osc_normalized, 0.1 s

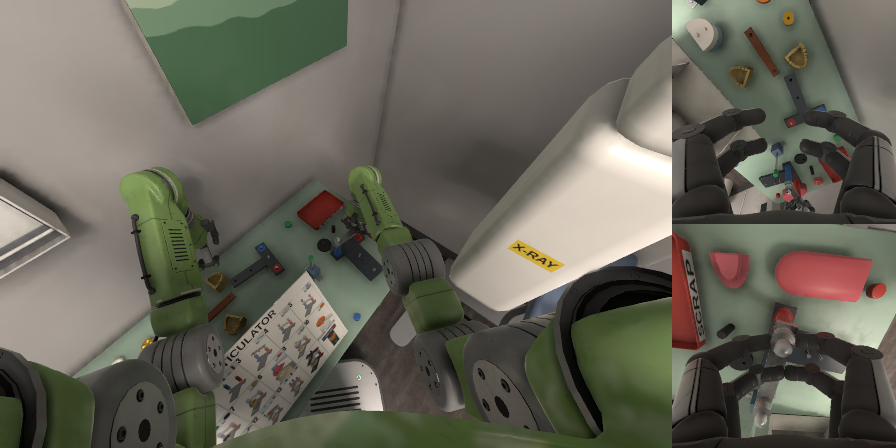R 584 -147 900, 0 0 -100, -63 -78 0, 18, tips 18 -17 130, 18 17 130, -18 7 126, -18 -7 126. L 451 292 1063, 0 0 -100, 99 16 0, 37, tips 18 26 130, 18 -26 131, -18 -26 130, -18 26 130. Base. Head -7 56. Camera 105 -8 1657, 56 -7 -83, -12 -99 0

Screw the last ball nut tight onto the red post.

[0.000, 0.000, 0.000, -0.001, 0.001, 0.023, 0.69, 0.000, -0.011, 0.004, 0.000, 0.014, 0.004, 0.000, 0.006, 0.000, 0.000, -0.006, 0.001, 0.000, 0.000, 0.000, 0.000, 0.000, 0.000, 0.42, 0.000, 0.000, 0.000, 0.000, 0.000, 0.000, 0.000, 0.000, 0.000, 0.000, 0.000, 0.000, 0.000, 0.000, 0.000, 0.000, 0.000]
